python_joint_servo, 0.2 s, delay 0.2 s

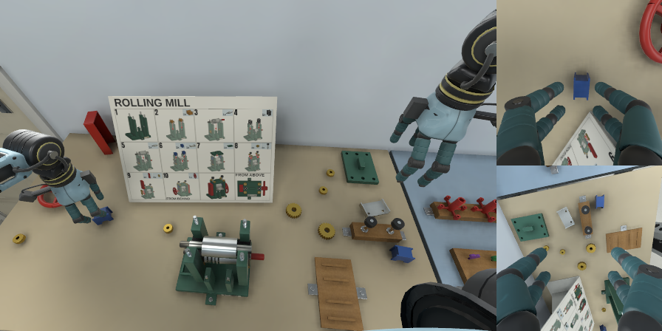R joints 106 99 -90 126 -83 104 58, 332 -399 1130, 0 0 -100, -87 50 0, 83, tips 19 -50 131, 19 50 131, -19 50 131, -19 -50 131. L joints 78 46 -97 79 -95 73 44, 534 278 922, 0 0 -100, 98 19 0, 40, tips 19 28 131, 19 -28 131, -19 -28 131, -19 28 131. Torso joints 790. Base. Camera 126 -22 1484, 60 -17 -78, -28 -96 0
right.servo_j([1.848, 1.731, -1.575, 2.201, -1.444, 1.809, 1.009])
right.gripper.move(0.083)
right.move_thumb(0.019, -0.050, 0.131)
right.move_index(0.019, 0.050, 0.131)
right.move_middle(-0.019, 0.050, 0.131)
right.move_ring(-0.019, -0.050, 0.131)
left.servo_j([1.365, 0.809, -1.691, 1.372, -1.663, 1.278, 0.772])
left.gripper.move(0.040)
left.move_thumb(0.019, 0.028, 0.131)
left.move_index(0.019, -0.028, 0.131)
left.move_middle(-0.019, -0.028, 0.131)
left.move_ring(-0.019, 0.028, 0.131)
torso.move(0.790)
base.move(0.000, 0.000, 0.000)

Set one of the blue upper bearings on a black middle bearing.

right.servo_j([1.848, 1.730, -1.575, 2.200, -1.444, 1.809, 1.009])
right.gripper.move(0.084)
left.servo_j([1.363, 0.803, -1.692, 1.367, -1.666, 1.275, 0.774])
